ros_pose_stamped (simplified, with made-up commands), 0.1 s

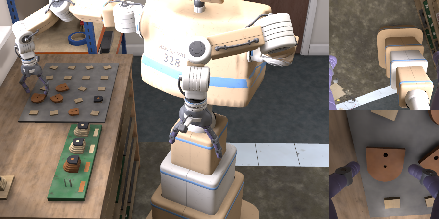R 107 -739 853, 0 0 -100, -29 96 0, 65, tips 0 -41 146, 0 41 146. L 413 161 1123, 0 0 -100, 0 -100 0, 126, tips 0 75 146, 0 -74 147. Base. Camera 1316 558 2022, -69 -38 -61, -46 89 -3
right_pose: {position: {x: 0.1072, y: -0.7387, z: 0.8527}, orientation: {x: -0.149, y: 0.989, z: 0.000, w: 0.001}}
right_gripper: {position: 0.0650}
right_thumb: {thumb_x: 0.0000, thumb_y: -0.0410, thumb_z: 0.1457}
right_index: {index_x: 0.0000, index_y: 0.0406, index_z: 0.1463}
left_pose: {position: {x: 0.4125, y: 0.1613, z: 1.1228}, orientation: {x: 1.000, y: 0.000, z: -0.001, w: 0.000}}
left_gripper: {position: 0.1261}
left_thumb: {thumb_x: 0.0000, thumb_y: 0.0746, thumb_z: 0.1460}
left_index: {index_x: 0.0000, index_y: -0.0740, index_z: 0.1466}
base: {forward: 0.0000, left: 0.0000, turn_left: 0.000}

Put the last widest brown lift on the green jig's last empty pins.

right_pose: {position: {x: 0.1073, y: -0.7383, z: 0.8526}, orientation: {x: -0.148, y: 0.989, z: -0.001, w: 0.001}}
right_gripper: {position: 0.0655}
right_thumb: {thumb_x: 0.0000, thumb_y: -0.0405, thumb_z: 0.1456}
right_index: {index_x: 0.0000, index_y: 0.0403, index_z: 0.1462}
left_pose: {position: {x: 0.4122, y: 0.1612, z: 1.1230}, orientation: {x: 1.000, y: 0.000, z: 0.000, w: 0.000}}
base: {forward: 0.0002, left: 0.0000, turn_left: 0.000}
